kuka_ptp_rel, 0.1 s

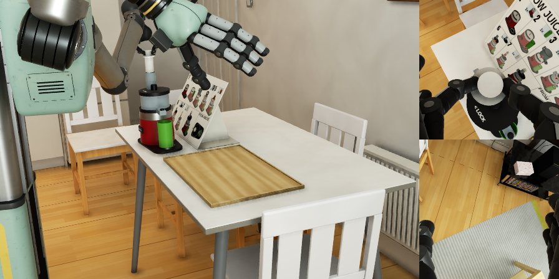R joints 160 -6 97 137 68 17 -168, 392 -461 527, 67 2 -74, 44 -81 38, 126, tips 0 -75 145, 23 74 147, 0 74 147, -23 74 147. L joints 19 43 60 88 21 -95 70, 307 903 390, 23 57 -79, 93 -36 1, 21, tips 0 22 145, 23 -78 145, 0 -17 146, -23 -78 145. Torso joints 809. Base. Camera 238 -1326 680, 13 95 -30, 99 -15 -5

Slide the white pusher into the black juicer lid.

L: PTP_REL {A1 -0.04, A2 -0.24, A3 0.13, A4 -0.04, A5 0.00, A6 0.28, A7 -0.10}
L: GRIP(6.8)
